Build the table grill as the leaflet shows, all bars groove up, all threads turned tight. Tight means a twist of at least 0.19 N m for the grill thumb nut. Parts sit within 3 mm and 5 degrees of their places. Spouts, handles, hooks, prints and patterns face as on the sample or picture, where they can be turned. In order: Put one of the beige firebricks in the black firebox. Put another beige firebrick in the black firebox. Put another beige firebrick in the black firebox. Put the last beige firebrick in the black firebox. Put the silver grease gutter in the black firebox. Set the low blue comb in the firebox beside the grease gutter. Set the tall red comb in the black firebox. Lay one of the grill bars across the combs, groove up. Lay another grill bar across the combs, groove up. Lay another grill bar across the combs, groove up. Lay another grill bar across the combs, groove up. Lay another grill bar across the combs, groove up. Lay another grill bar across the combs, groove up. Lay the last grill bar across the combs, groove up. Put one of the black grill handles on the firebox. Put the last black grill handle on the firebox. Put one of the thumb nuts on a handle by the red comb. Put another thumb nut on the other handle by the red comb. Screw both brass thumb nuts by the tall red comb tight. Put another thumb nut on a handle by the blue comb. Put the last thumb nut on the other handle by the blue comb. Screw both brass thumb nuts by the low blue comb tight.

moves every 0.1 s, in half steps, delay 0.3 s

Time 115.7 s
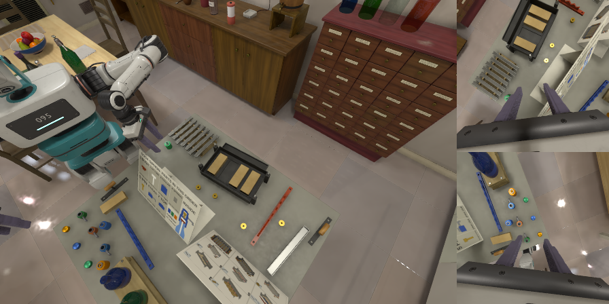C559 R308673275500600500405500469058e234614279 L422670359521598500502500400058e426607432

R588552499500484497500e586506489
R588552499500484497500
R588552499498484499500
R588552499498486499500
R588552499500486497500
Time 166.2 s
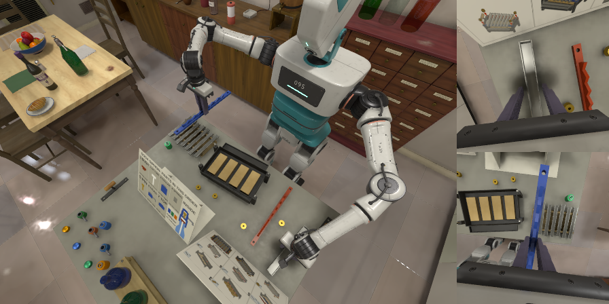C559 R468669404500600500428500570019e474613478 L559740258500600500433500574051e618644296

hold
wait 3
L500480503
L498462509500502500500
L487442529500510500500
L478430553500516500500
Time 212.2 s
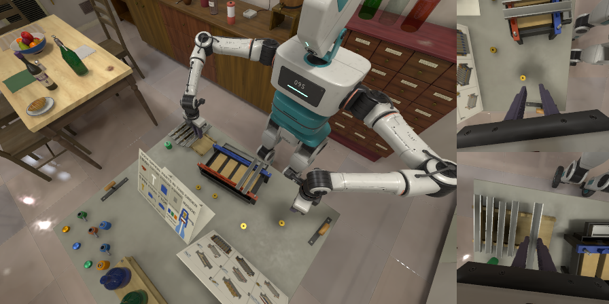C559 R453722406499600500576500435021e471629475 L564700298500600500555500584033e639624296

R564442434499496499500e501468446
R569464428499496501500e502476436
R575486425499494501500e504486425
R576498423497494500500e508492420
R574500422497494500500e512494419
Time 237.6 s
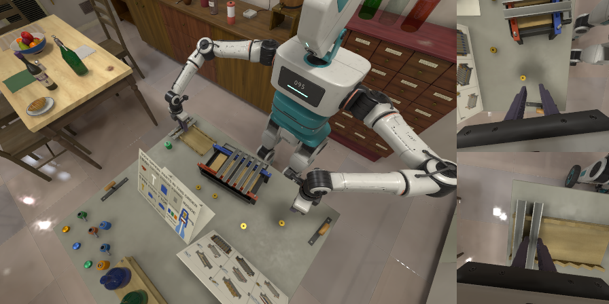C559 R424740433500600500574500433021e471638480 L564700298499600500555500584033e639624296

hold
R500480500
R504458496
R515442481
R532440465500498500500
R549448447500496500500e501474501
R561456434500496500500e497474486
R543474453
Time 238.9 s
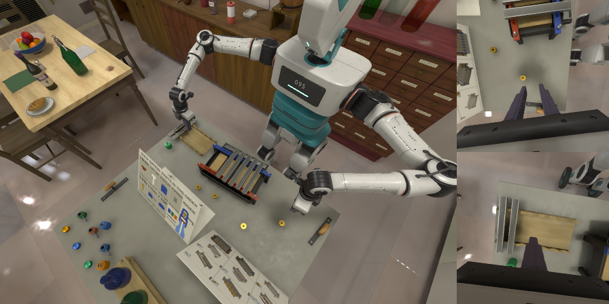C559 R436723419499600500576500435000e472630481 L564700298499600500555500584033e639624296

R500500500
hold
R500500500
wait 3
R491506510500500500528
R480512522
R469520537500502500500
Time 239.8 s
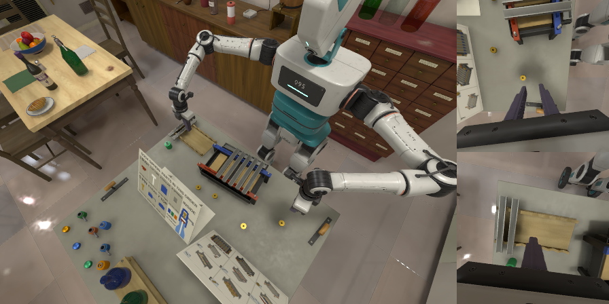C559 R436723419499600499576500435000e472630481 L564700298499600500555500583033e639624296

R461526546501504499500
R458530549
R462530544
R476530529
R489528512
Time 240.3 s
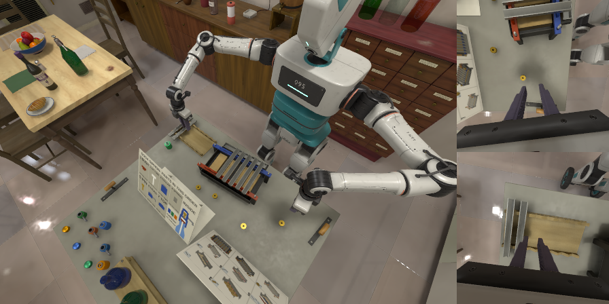C559 R430727426500600500575500434028e472632482 L564700298499600500555500583033e639624296

R496518502
hold
hold
R500498500500502500500
hold
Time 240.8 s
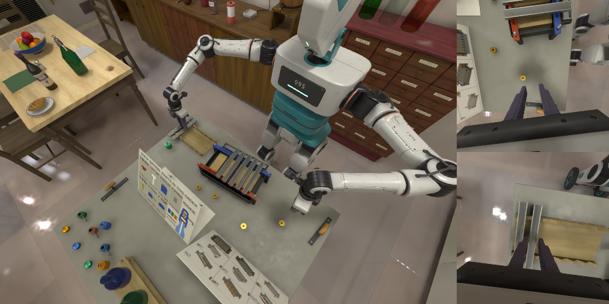C559 R424734433500600500575500434028e472636482 L564700298499600500555500584033e639624296

R500500500
hold
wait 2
R501514499
R500526497
R499526499501498501500e497502486
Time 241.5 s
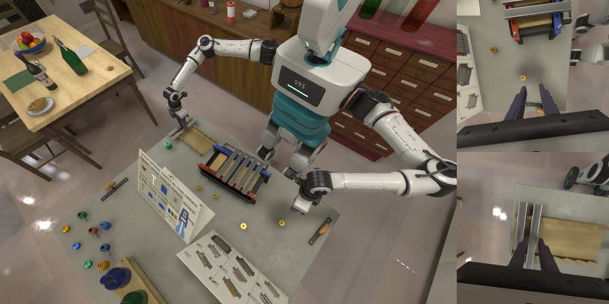C559 R424734433500600500575500433028e472636482 L564700298499600500555500584033e639624296

R499520501
R500512500
hold
hold
R500500500500500500472
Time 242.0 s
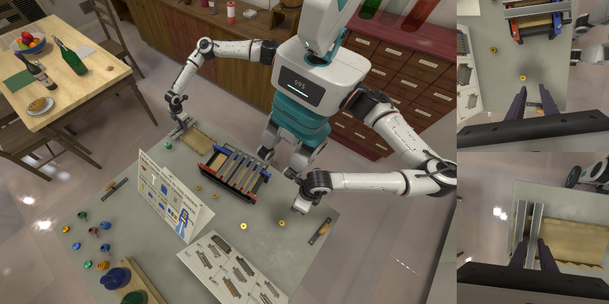C559 R424740433500600501575501434028e471637479 L564700298499600500555500583033e639624296

hold
hold
hold
hold
hold
R500480500
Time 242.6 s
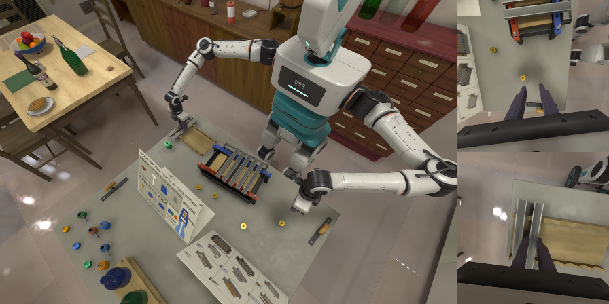C559 R424740432500600501575501434021e471637479 L564700298499600500555500583033e639624296

R504458496
R516440482
R531436466497498500500
R549442444497496500500
R561452431
R568458426500496500500e496474480
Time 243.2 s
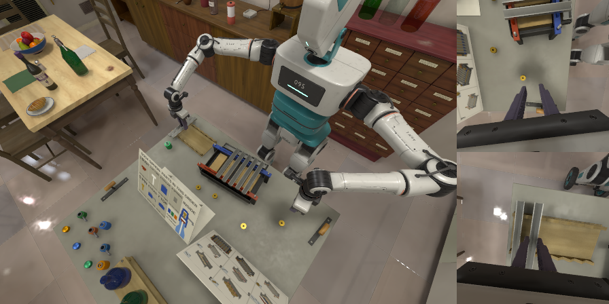C559 R426731430499600500575501434021e472634482 L564700298499600500555500584033e639624296

R566458425499494501500
R568458426497496500500
R569458425497496500500
R568458426499496499500e494478454
R566456425497494500500e495476449
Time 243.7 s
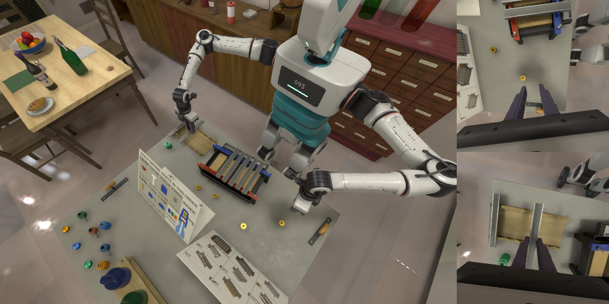C559 R443719411498600499578501437021e471628479 L564700298500600500555500584033e639624296

R566458425e498474449
R568460426497496500500
R569468425497496500500
R572480422497494500500
R570492421499494501500e508490420
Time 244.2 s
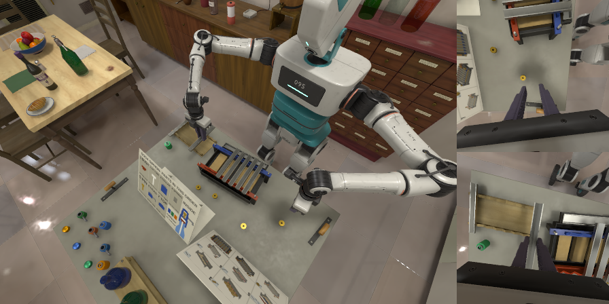C559 R461707391498600497580500440021e470622467 L564700298499600500555500583033e639623296

R569500422e512492419
R561506434497496500500e513500430
R547512448e512504446
R528518466
R516524482500498500500
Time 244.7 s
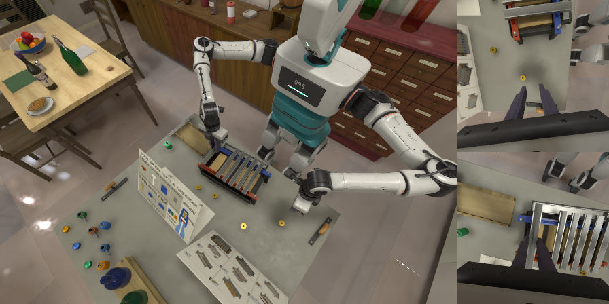C559 R481704370497600496582500443021e472619447 L564700298500600500555500584033e639624296

R507528493
R503528497
R500528500
R500526500
R500514500
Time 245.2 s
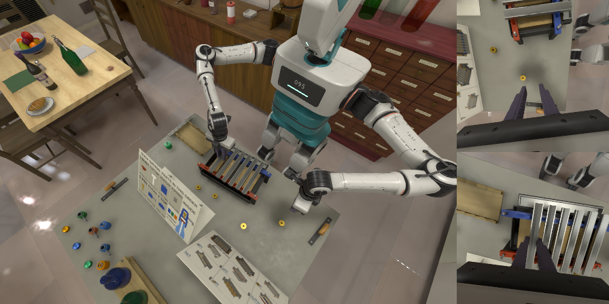C559 R486711363497600495584500445021e474622437 L564700298499600500555500583033e639624296

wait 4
R500500500500500500510
R500500500500500500506
hold
hold
hold
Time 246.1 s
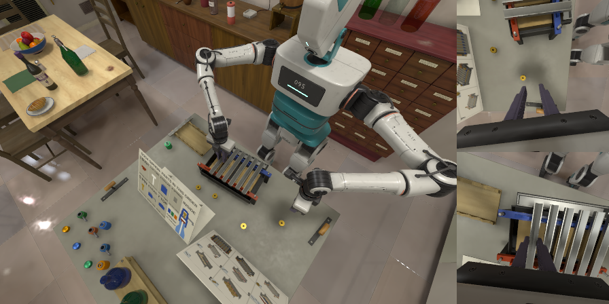C559 R486716363497600495584500445021e474625436 L564700298499600500555500584033e639624296

hold
R500490500
R500472500
R493458507
R481452523e494474533
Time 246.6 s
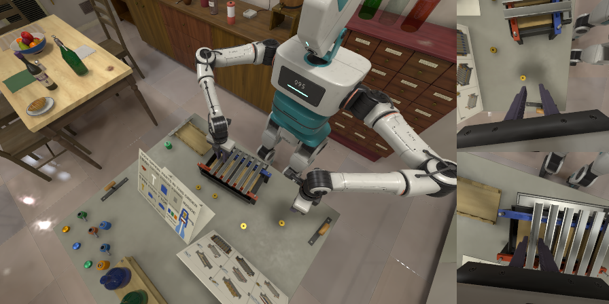C559 R486715363497600495584500445027e474625436 L564700298499600500555500584033e639624296

R462462541500502500500e490478553
R445484560501504499500e487490564
R435500574501504499500e486502577
R430506577501504499500e489508580
R430512577501504499500e493512572
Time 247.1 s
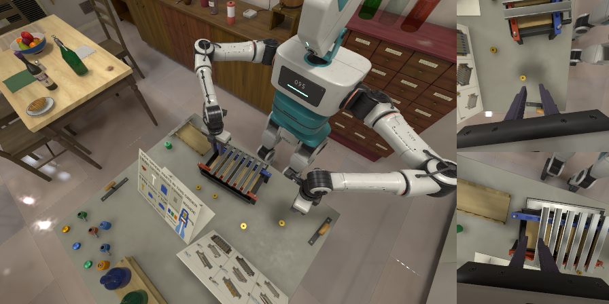C559 R481705370497600495583500444027e472620443 L564700298499600500555500583033e639624296

R431518575503504500500e497512565
R432526574503504500500e500516559
R432532574503504500500e502516554
R434532572501506499500
R434532572
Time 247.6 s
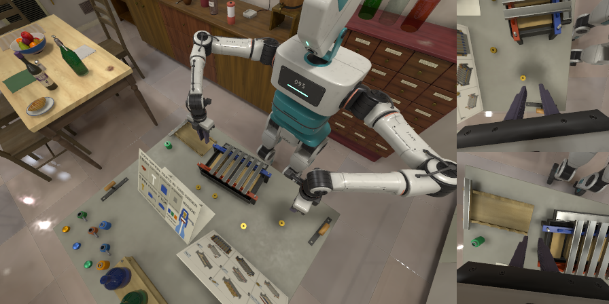C559 R462708390498600496581499441027e470622464 L564700298499600500555500583033e639623296

R434534572501504501500
R432534571503504500500
R434532569503504500500
R435532571503504500500e505512521
R434534572501504501500e505508518
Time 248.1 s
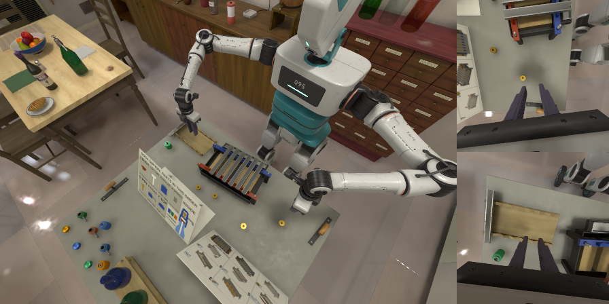C559 R444717410499600497578499438027e471627478 L564700298499600500555500583033e639624296

R432534571500504500500
R435534571501504499500
R439532566503504500500
R453532552501504501500
R473534529
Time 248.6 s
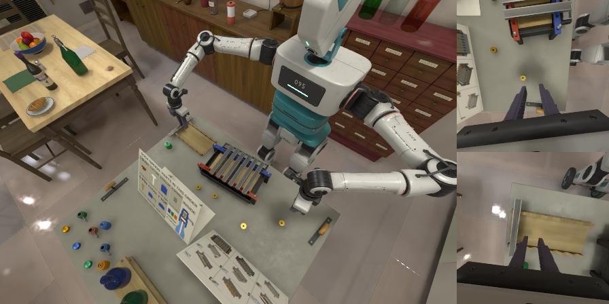C559 R425727430500600498576499435027e472632483 L564700298499600500555500584033e639623296

R486528512
R494514503
hold
hold
hold
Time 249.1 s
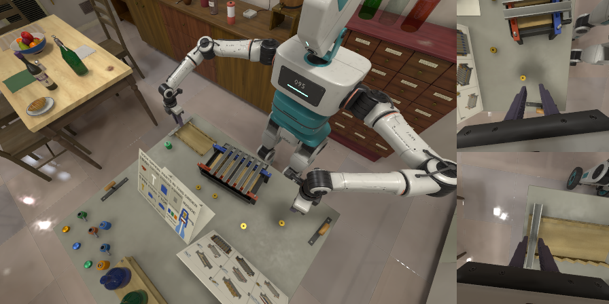C559 R416735439500600499575499434027e472637481 L564700298499600500555500584033e639623296

hold
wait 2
R501512499
R503524497
R501526499
R501520501
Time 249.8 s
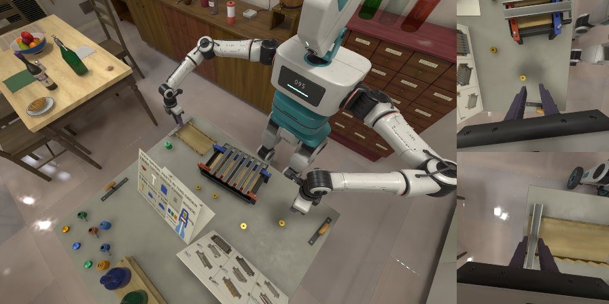C559 R416735439500600499575500433027e472637481 L564700298499600500555500583033e639623296

R500510500501500501500
hold
hold
R500500500500500500473
hold
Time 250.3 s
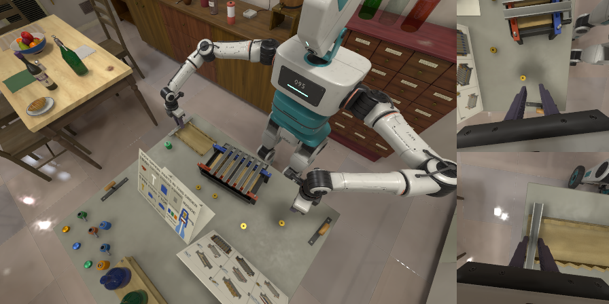C559 R417740439500600500575500433027e472640479 L564700298499600500555500583033e639623296

hold
hold
hold
hold
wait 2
R501480499
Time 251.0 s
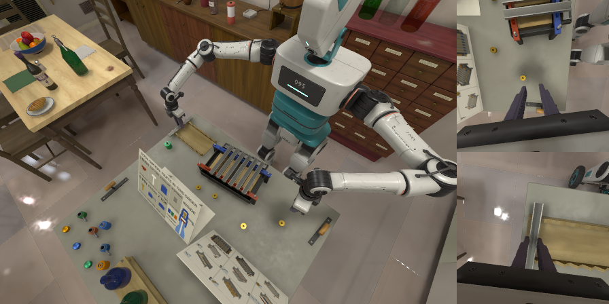C559 R417740439499600500575500434021e472640479 L564700298499600500555500583033e639623296

R504458496e502474513
R515442481e504466517
R534438463499498499500e503470514
R551446441499496499500e503474508
R562456427499496501500e498476496
R567462423499494501500
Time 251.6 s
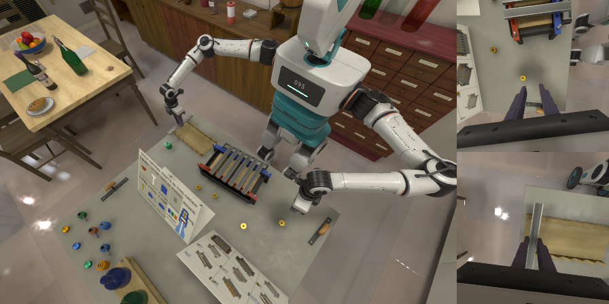C559 R419731436499600500575500434021e472635482 L564700298499600500555500584033e639624296

R567462421
R569464422499496499500
R569462422497494500500
R569462422497494500500e494480465
R569462422497496500500e494474454
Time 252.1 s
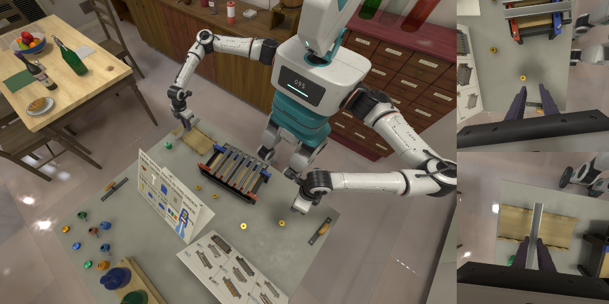C559 R436720416498600499577500437021e472629481 L564700298499600500555500584033e639623296

R569464422499496499500e495476449
R567462421497496500500e496480445
R566462422499494501500e499480442
R567464423499494501500e502480436
R570476421497496500500e504484433
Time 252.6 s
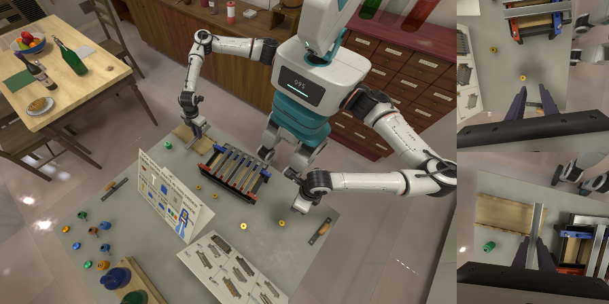C559 R455710395498600497580500440021e470624470 L564700298500600500555500583033e639623296

R569490422497496500500e507490428
R558502434497496500500e509496435
R543512450
R524520471499498499500
R511524485
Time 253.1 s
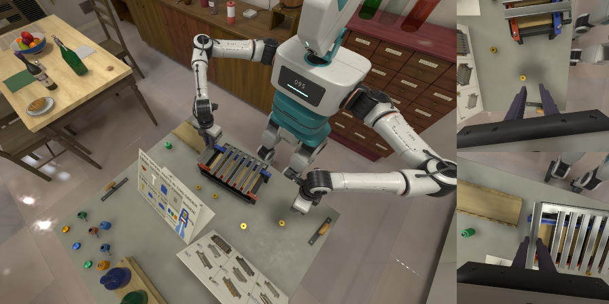C559 R474704374497600496583500444021e471619452 L564700298499600500555500583033e639623296

R504528496
R503530500
R500530500
R500526500
R500514500
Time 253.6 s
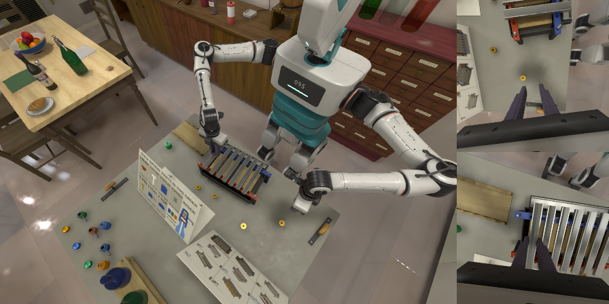C559 R479711368498600495583499445021e472622444 L564700298499600500555500583033e639623296

hold
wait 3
R500500500500500500510
R500500500500500500506
hold
hold
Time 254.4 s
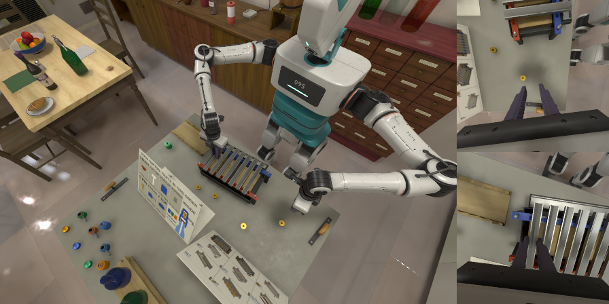C559 R479715368497600495583499445021e472625443 L564700298499600500555500584033e639624296

hold
hold
R500492500 L504502498500496500510
R500476500 L510506495500490497500
R498460509 L519514491501482496500
R494450521e499468531 L529520486501472496500
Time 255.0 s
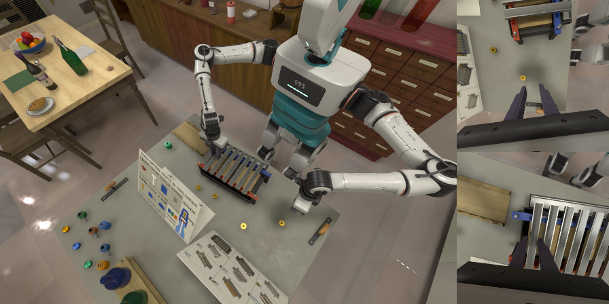C559 R479715368497600495583499445027e472625443 L564700298499600500555500584033e639624296

R486452544 L535522483500466494500
R479464567 L535522483500466494500
R472474583 L536522481500466494500
R471478588 L536524481500464494500
R472480583 L536524481501464493500
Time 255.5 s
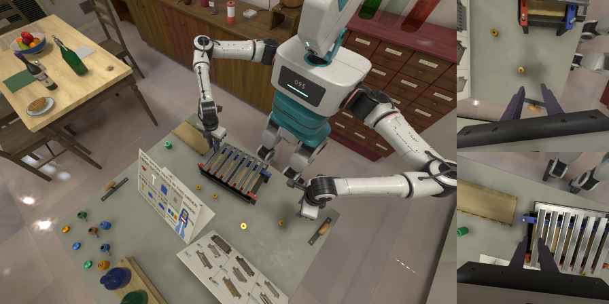C559 R476704375497600495583499445027e471619449 L571704295503600501534498594043e642625296

R474480579e509498582 L535524483501464493500
R477484566e511496565 L536522481501464493500
R485488549 L536522481500466494500
R490494529 L537524483500466494500
R496498510 L535526483501464493500
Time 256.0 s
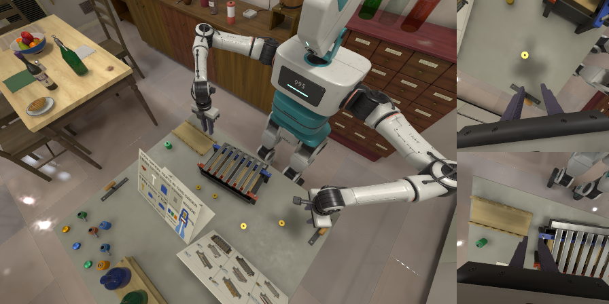C559 R469698397497600494583499445027e472619474 L580711290509600504500496600043e647628297

L535524483501464493500
R500500500 L536524481498464493500
L536524481498464493500
L535522483501466493500
L533522484501466493500
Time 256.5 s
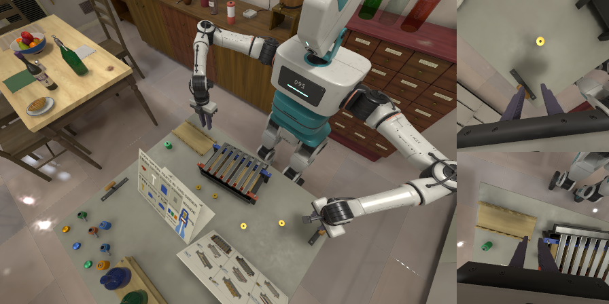C559 R467697403498600495583499445027e473619481 L590717285513599508467496594043e652631298

L533522484500466494500e512502505
L529520486498472496500e506498503
L521514489500480497500e504500501
L511508494500488497500
hold
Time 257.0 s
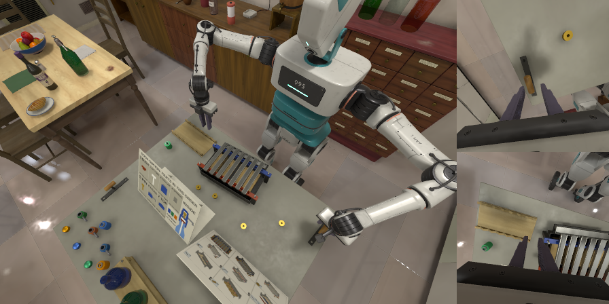C559 R467697403498600495583499445027e473619481 L600723280515598513438499579043e655632299

L500500500
L500498500500500500500
hold
L500500500
hold
hold
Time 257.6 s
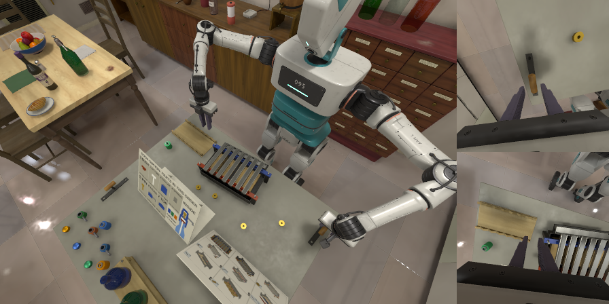C559 R467697403498600495583499445027e473619481 L602725279516598514432500574043e655632299

hold
L497516500
L497534500
L497548500
L500554500
L500554500
L500550500
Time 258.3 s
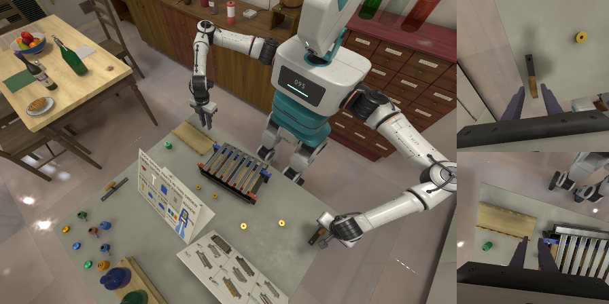C559 R467697403498600495583499445027e473619481 L602730279516598514432500574043e654633299

L500540500
L500528500
L499514499
hold
hold
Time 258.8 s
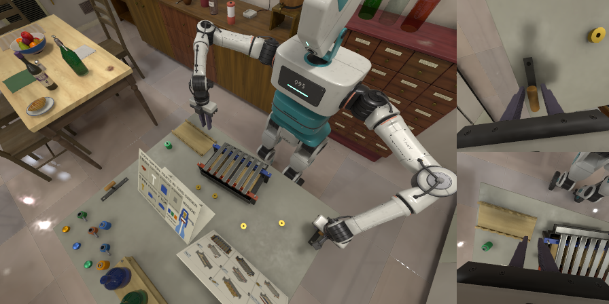C559 R467697403497600495583499445027e473619481 L602743279516598514432500574043e649638298

L500500500501498501460
L500500500501498501460
L500500500500500500460
L500498500499500501461
hold
L500500500500500500500
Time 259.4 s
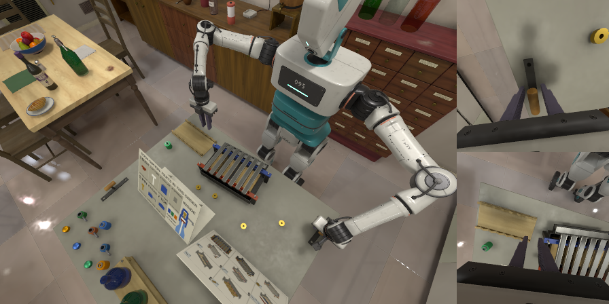C559 R467697403498600495583499445027e473619481 L601744279515598515432500573039e649638297

hold
hold
hold
hold
hold
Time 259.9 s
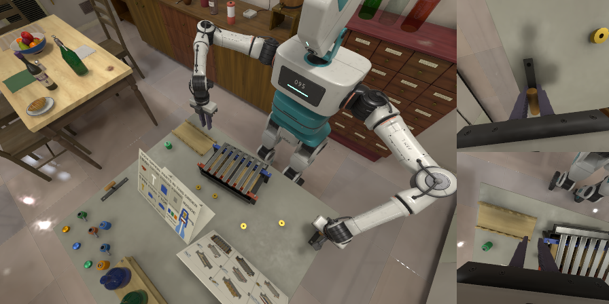C559 R467697403498600495583499445027e473619481 L602744279515598514432500573021e649638297

L497480503
L490460507
L470448521500498500500
R500500500 L449446538500494500500
L433450550500492500500e468480490
L425454556501492499500
L422458559501492499500
